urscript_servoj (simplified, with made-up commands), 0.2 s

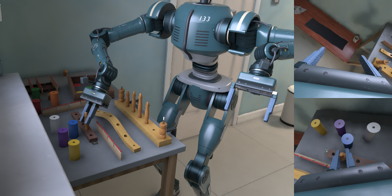R joints 71 33 -91 89 37 -57 -114, 612 -134 59, 64 6 -77, 10 -100 0, 15. L joints 71 100 -74 135 60 -58 -129, 404 391 205, 63 6 -78, 9 -100 -1, 110. Torso joints 359. Base. Camera 1214 630 586, -72 -56 -41, -63 77 5
right: servoj([1.2357, 0.5839, -1.5884, 1.5540, 0.6421, -0.9956, -1.9818])
right: rq_move(219)
left: servoj([1.2322, 1.7413, -1.2909, 2.3641, 1.0531, -1.0135, -2.2508])
left: rq_move(0)
set_torso([0.359])
set_base([0.000, 0.000, 0.0000])

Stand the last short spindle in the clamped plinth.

right: servoj([1.2564, 0.5925, -1.5795, 1.5752, 0.6641, -1.0180, -1.9917])
right: rq_move(255)
